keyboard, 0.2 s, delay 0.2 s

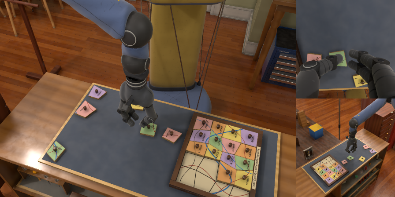R -34 765 598, 0 100 -1, -89 1 45, 13, tips 0 -18 177, 15 16 178, -15 17 178. Base. Camera 1646, 0 74 68, 100 0 0

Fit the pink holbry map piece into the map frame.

> a50 w28 q2 x1
